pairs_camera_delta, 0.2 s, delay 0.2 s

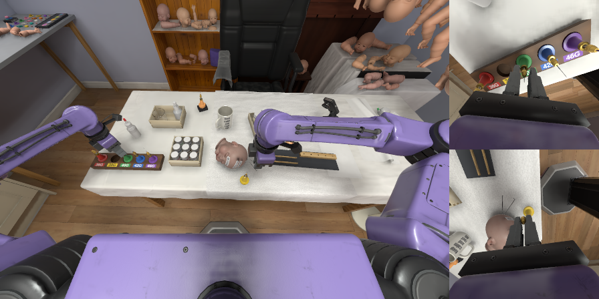R 122 52 550, 1 53 85, 1 85 -53, 10. L -457 11 655, 0 53 85, 81 50 -32, 20. Base. Head 0 58. Camera 651, 0 -53 -85

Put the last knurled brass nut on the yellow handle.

R: position x=-41 y=+15 z=+8 rotation rx=-0.2 ry=+4.3 rz=+7.8 grip=-10 | L: position x=+0 y=+0 z=+0 rotation rx=+0.0 ry=+0.0 rz=+0.0 | base forward=+0 left=+0 turn_left=+0.0 | head pan=-0.1 tilt=-0.1
